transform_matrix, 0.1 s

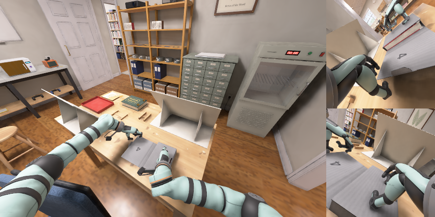R 451 82 37, 34 30 -89, 92 -28 26, 28, tips 14 11 90, 13 67 91, 5 37 63. L 569 250 22, 6 -24 -97, -23 94 -25, 25, tips 13 -13 91, 13 -65 92, 5 -37 62. Base. Camera 155 13 574, 80 12 -59, 14 -99 -2
right matrix: 0.177 0.924 0.339 0.451 0.911 -0.284 0.298 0.082 0.372 0.256 -0.892 0.037; gripper: 0.028; thumb: 0.014 0.011 0.090; index: 0.013 0.067 0.091; middle: 0.005 0.037 0.063
left matrix: -0.971 -0.232 0.061 0.569 -0.240 0.941 -0.239 0.250 -0.002 -0.247 -0.969 0.022; gripper: 0.025; thumb: 0.013 -0.013 0.091; index: 0.013 -0.065 0.092; middle: 0.005 -0.037 0.062
base: 0.000 0.000 0.000

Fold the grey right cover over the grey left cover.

right matrix: 0.179 0.921 0.346 0.451 0.911 -0.288 0.295 0.083 0.371 0.262 -0.891 0.033; gripper: 0.030; thumb: 0.015 0.008 0.089; middle: 0.005 0.037 0.062
left matrix: -0.969 -0.240 0.066 0.567 -0.249 0.932 -0.265 0.248 0.002 -0.273 -0.962 0.014; middle: 0.005 -0.037 0.063
